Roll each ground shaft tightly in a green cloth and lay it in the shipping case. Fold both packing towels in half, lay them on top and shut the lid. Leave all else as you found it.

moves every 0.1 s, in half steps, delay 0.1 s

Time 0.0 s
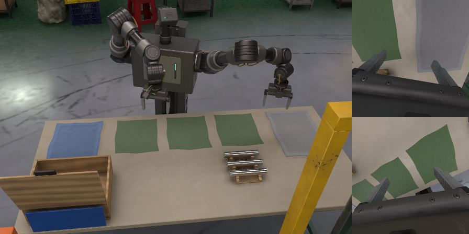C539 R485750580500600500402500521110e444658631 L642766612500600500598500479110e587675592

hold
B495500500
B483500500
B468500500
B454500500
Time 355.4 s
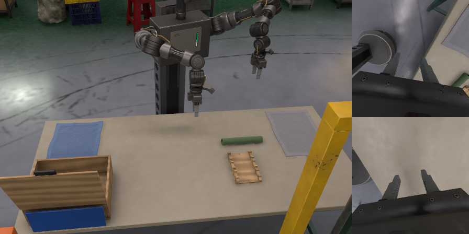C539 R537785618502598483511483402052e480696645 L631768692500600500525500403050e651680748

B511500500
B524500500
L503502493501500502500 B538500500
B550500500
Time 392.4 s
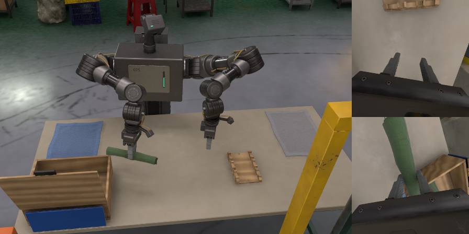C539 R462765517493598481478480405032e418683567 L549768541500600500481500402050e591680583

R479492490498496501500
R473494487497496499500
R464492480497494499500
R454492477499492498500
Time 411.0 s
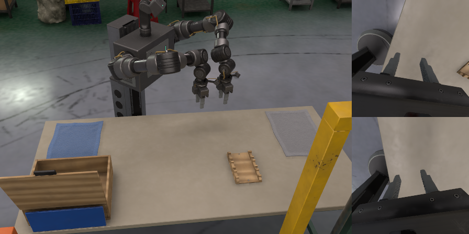C539 R545777630500600500534500406049e504688589 L578777642500600500534500406050e573686702

B513500569
L501500502 B514500575
R499498503 B515501579
B516501582
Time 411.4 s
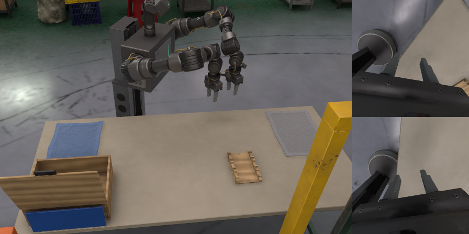C539 R564777646500600500552500414049e531688599 L594777664500600500552500415050e577686722

B516501582
B516501582
L497498499 B515501579
B514501573
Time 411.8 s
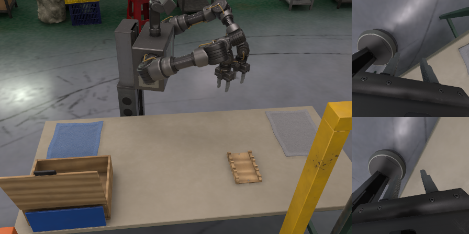C539 R581777671500600500571500429049e560688616 L606777696500600500571500429050e576686747

B513501567
B512500559
R499500498 B510500548
L500498496 B508500538
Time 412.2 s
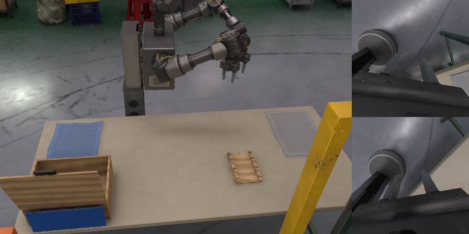C539 R591777694500600499583500444049e581688636 L610777723500600500583500444050e571686768

B505500527
R498500497 B503500515
L498500497 B503500504
R500500496 L500500496 B509500499
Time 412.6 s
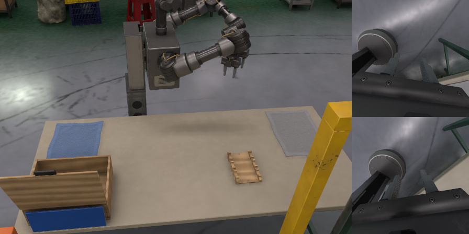C539 R593777704500600499588500452049e589688646 L610777735500600500588500452050e567686776

B519500498
B529500501
B539500503
B547500504
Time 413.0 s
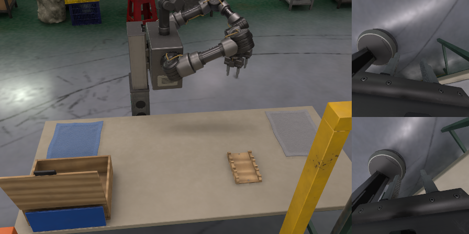C539 R600777703501600500587499451049e596688646 L617777734500600500587500451050e575686776

B554500504
B559501504
B565501504
B568501502
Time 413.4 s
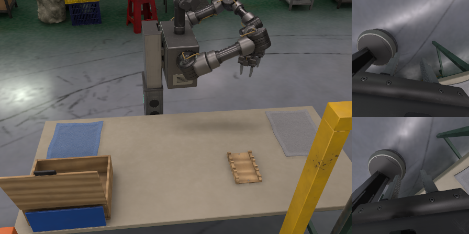C539 R623777708500600500588499452049e619688650 L640777739500600500588500452050e597686780

B568500501
B568500501
B565500501
B561501502
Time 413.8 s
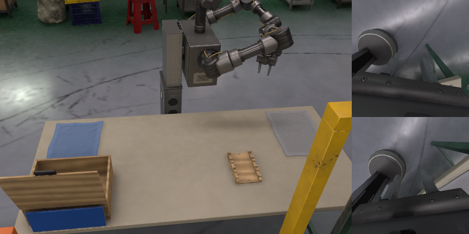C539 R653777713500600499588500452049e648688655 L670777744500600500588500452050e626686785

B555501502
B548500500
B540500498
B530500500
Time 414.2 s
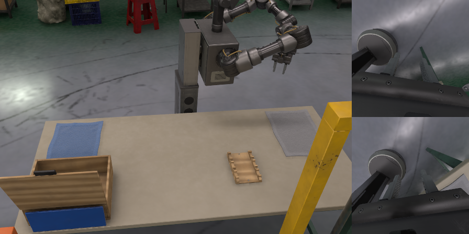C539 R677777718500600499588500453049e672688660 L693777749500600500588500453050e649686790

B520500500
B510500500
B503500496
B501500488
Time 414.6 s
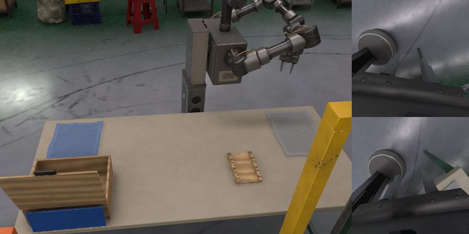C539 R686777720500600499588500453049e682688662 L703777751500600500588500453050e659686791

B504500477
R502500496 B507500466
L505502497 B509500457
B510500449
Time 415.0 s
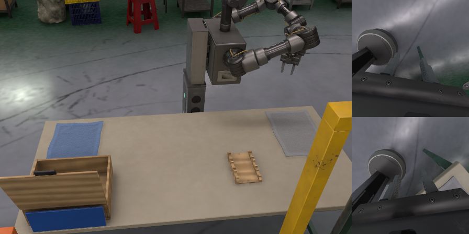C539 R687777713500600499585499448049e680688655 L705777743500600500585500448050e665686786

L498498497 B512500442
R496498498 L496498498 B513499434
L501500497500502500500 B514499429
L501502497 B515499426
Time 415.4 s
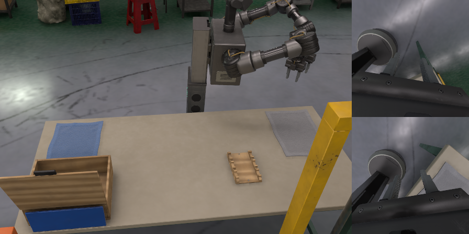C539 R689777693500600499575499434049e672688637 L713777719500600500575500434050e680686769

B516499422
B516499421
B517499419
L499498498 B516499421
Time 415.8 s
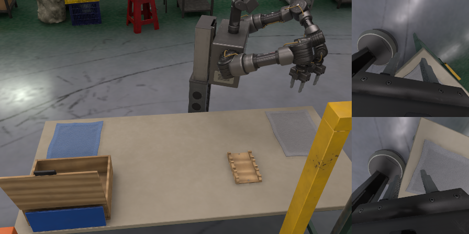C539 R687777665500600499557500418049e657688615 L716777685500600500557500418050e695686741

B516499422
B515499425
B514499433
B513499438
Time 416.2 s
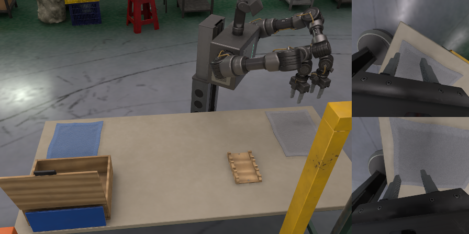C539 R678777639500600500537500407049e638688598 L711777652500600500536500407050e704686712

B512499444
L501500502 B509499454
R501500502 B507500463
B506500472
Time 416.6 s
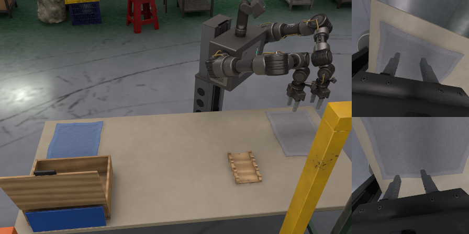C539 R669777622500600500521500402049e622688588 L703777629500600500520500402050e706686689

L500498504 B504500482
L502500503 B502500492
R502500503 L502500503
hold
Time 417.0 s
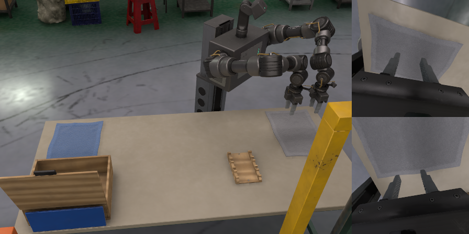C539 R665777617500600500515500401049e616688585 L699777622500600500514500401050e706686681

hold
L500500500500498500500
hold
hold
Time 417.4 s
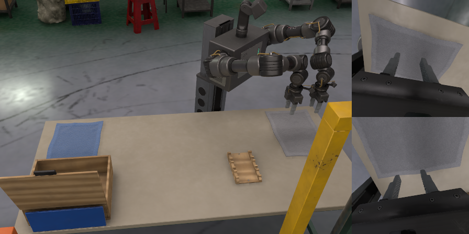C539 R665777617500600500515500401049e616688585 L700777622500600500514500401050e706686681

hold
R500506500 L500506500
R501514497 L500514496
R498524494500502500500 L500524493500502500500
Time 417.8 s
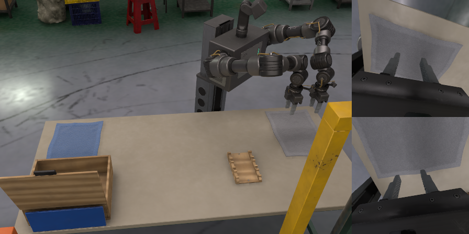C539 R665777617500600500515500401049e616688585 L700777622500600500515500401050e707686681

R499532491 L501532490
R498544489500502500500 L500542488500502500500
R500552488500504500500 L498552485500504500500
R500558486 L498558482
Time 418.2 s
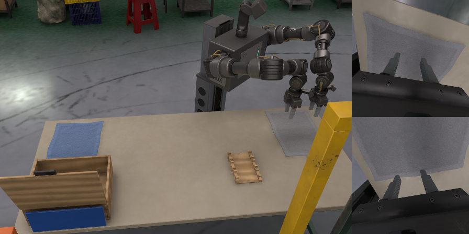C539 R665784616500600500514500401049e617693584 L700784620500600500514500401050e707691679

R499562484500504500500 L500562481500504500500
R499564487 L499562484499504498500
R498560489502504499500e506538491 L499560487
R498552494 L499554491
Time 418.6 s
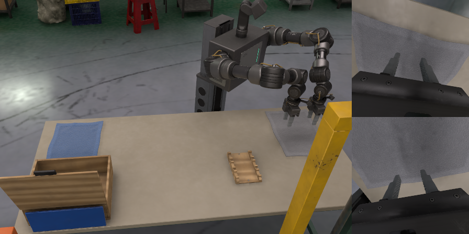C539 R665796613499600500511500401049e619702581 L699796617500600501511501401050e706700674

R500544496 L500546496
R499538498 L499538498500502500500
R500530500 L500530500
R501522502 L500522500
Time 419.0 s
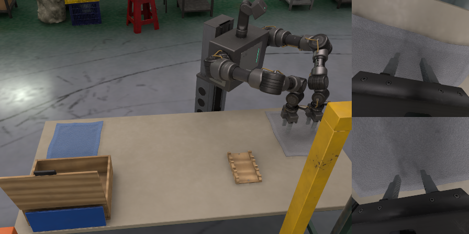C539 R665805612500600500510500401049e620708580 L699805615500600500510500401050e706707671

R501514502 L500514500
L500508500
R498502501
hold
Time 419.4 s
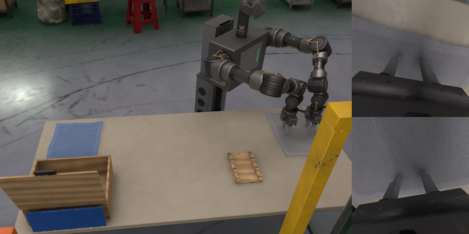C539 R665809612500600500510500401049e621711580 L699809615500600500510500400050e706709670

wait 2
R500502500 L500500500
R499506498 L499504498
R501508497 L499506498
R501508497 L500508500
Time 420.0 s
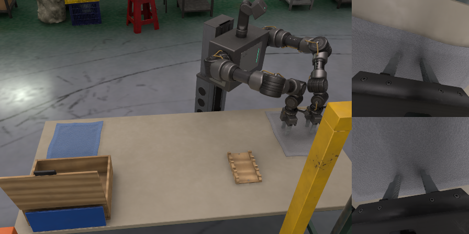C539 R664809612500600500510500401049e621711580 L699809615500600500510500400050e706710670

R500508500 L500508500
R500510500
R500508500 L500506500
hold
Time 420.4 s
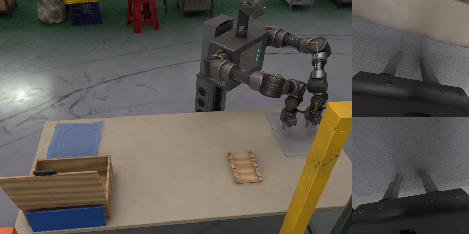C539 R665810612500600500510500400049e621712580 L699810615500600500510500400050e706710670

R500506500500500500496 L500506500500500500495
hold
hold
hold
R500508500500500500495 L500506500501500502495
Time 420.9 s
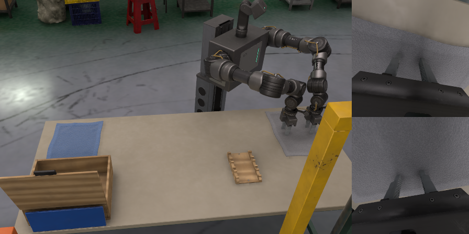C539 R665810612500600500510500400045e621712580 L699810615501600500510500401045e706710670

hold
R500506500
hold
R500506500501500502495 L500508500500500500495
hold
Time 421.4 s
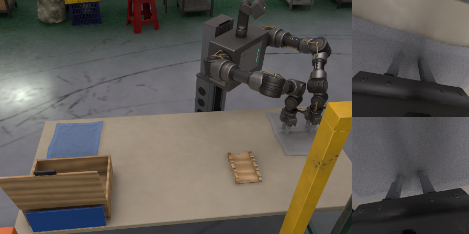C539 R665810612501600500510500400041e621712580 L699810615500600500510500401040e706710670

R499506498500498500497 L500506500500500500497
hold
R499508498500500500497 L500506500500500500497
hold
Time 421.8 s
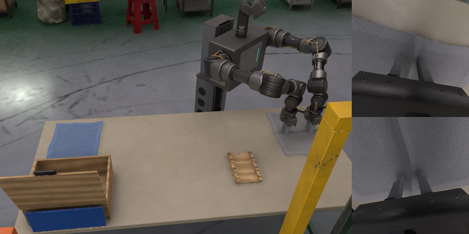C539 R665810612501600500511500401033e621712580 L699810615500600500510500401033e706710670

R500506500
hold
R500506500501500502495 L500506500501500502495
hold
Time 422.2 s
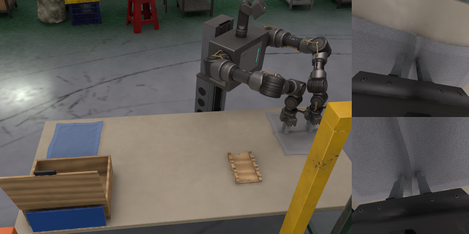C539 R664810612500600500510500401026e621712580 L699810615500600500510500401025e706710670

L500508500
R499508498
L500506500
hold
R499506498500500500495 L500506500500500500495
L500508500
R502508499500500500495
R502508499500500500497 L500506500500500500497
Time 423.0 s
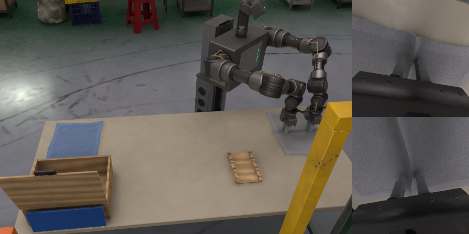C539 R664810612500600500510500401021e621712579 L699810615500600500510500401020e706710670

R500506500
hold
R500508500501500502497 L500506500501500502497
hold
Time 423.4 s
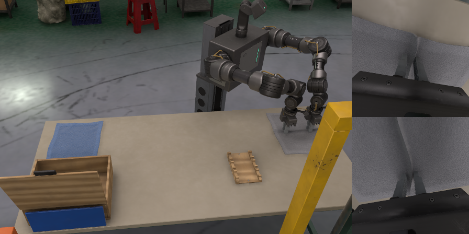C539 R665810612501600500510500401018e621712579 L699810615500600499510499401018e706710670

R499506498 L500508500
hold
R500506500500500500494 L500506500500500500494
R500508500
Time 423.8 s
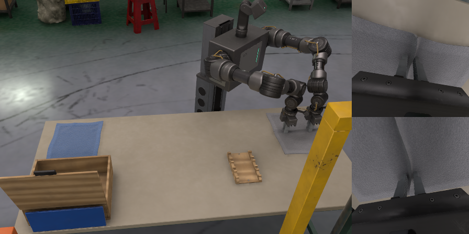C539 R664810612500600500510500400011e621712579 L699810615500600499510499401011e706710670

hold
hold
R500506500500498500495 L501508502503500501495
R500506500500498500495 L501508502503500501495
hold
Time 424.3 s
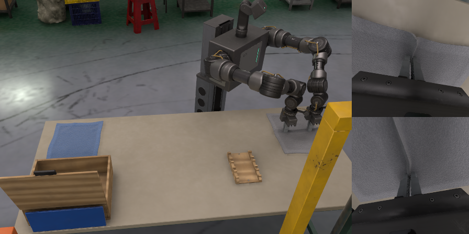C539 R665810612500600500510500401005e621712579 L699810615500600500510500401005e706710670

R500508500 L501506502500500500500
hold
R500506500501500502490 L501508502500500500490
hold
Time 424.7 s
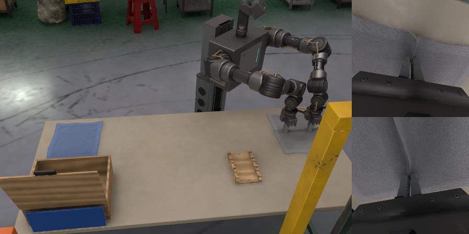C539 R665810612501600500510500401005e621712579 L699810615500600500510500401005e706710670

hold
hold
R500508500 L501506502
hold
R500506500
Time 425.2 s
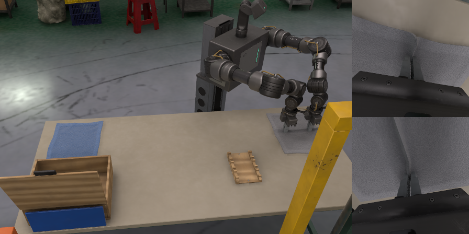C539 R665810612500600500510500401005e621712579 L699810615500600500510499401004e706710670

L501508502
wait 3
R500508500
hold
hold
R500504500 L501502502
R500498500 L501498502
R500492500 L501492502
R500484500 L501482502
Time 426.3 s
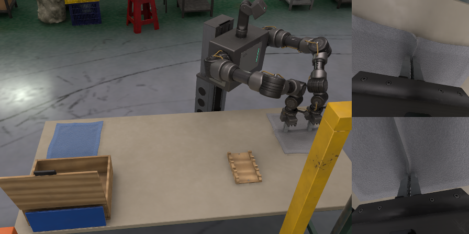C539 R665810611500600500510500401004e621712579 L699809615500600500510500401004e706710670

R498474501 L500472500
R498466501 L500466500
R500460500 L500462500
R500454500 L501456502
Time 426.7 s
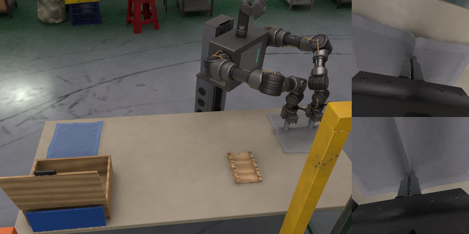C539 R665804612500600500511500401004e620709579 L699804615500600500510500401004e706707671

R498450501 L500450500
R500448500 L500448500
R500448500 L498448501
R500446500e489456509 L500448500
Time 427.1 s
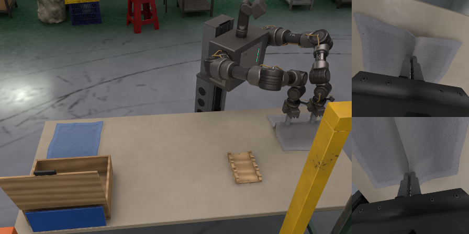C539 R665794611500600500511500401004e618702580 L699794615500600500510500401004e705701673

R500446500498500501500 L500446500
R498446501 L500446500
R498448501 L500446500
R500446500 L500448500
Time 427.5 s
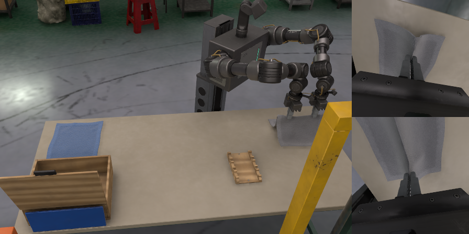C539 R664784612500600500510500401004e615694582 L699783615500600500510500401004e704694675

R500448500e485454514 L500446500
R500446500e483444522 L500446500
R500446500e482448521 L501446502
R501446502e484460515 L501446502
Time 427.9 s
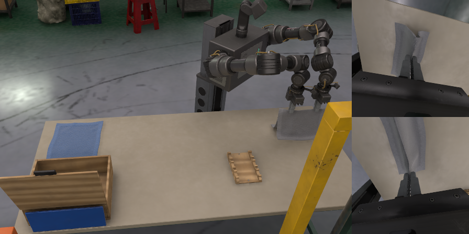C539 R665773611500600500510500401004e612685584 L699773615500600500510500401004e702687677

R500446500e484466512 L500446500
R500448500e484468512 L499448498
R500448500e484466515 L500450500
R498452501e484462520 L500452500
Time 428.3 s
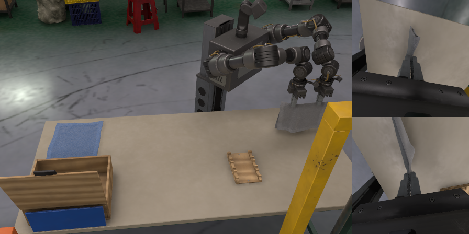C539 R665762611500600500510500401004e609678587 L699762615500600500510500401004e698681678

R498458501e483458525 L500458500
R500464500e485466521 L500464500
R500470500e490478514 L500470500
R500476500e494486509 L502476499
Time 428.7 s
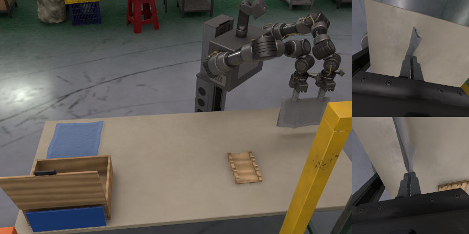C539 R665754612500600500510500401004e606671592 L699754615500600500510500401004e695677679

R500482500e494490506 L500482500
R500488500e496492505 L500488500
hold
R500498500 L500498500
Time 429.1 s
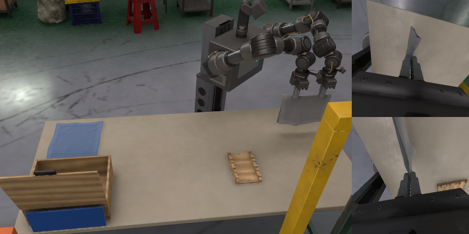C539 R665751612500600500511500401004e605668593 L699751615500600500510500401004e693675680

hold
hold
hold
hold
